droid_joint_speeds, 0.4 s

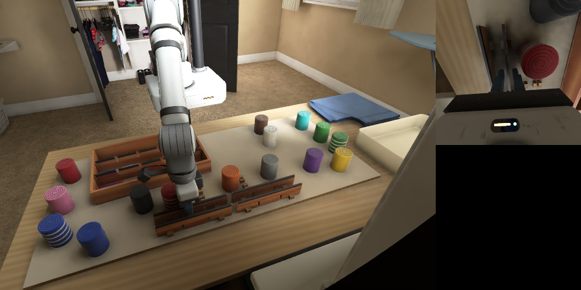R joints 12 57 76 0 48 -100, 700 -131 48, 0 0 -100, -100 3 0, 18. Torso joints 483. Base. Camera 1115 -189 559, -76 27 -59, 36 93 -2

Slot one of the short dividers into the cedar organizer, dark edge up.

[0.00, 0.00, 0.00, 0.00, 0.00, 0.00, 1.00, 0.000, 0.000, 0.000, 0.000]
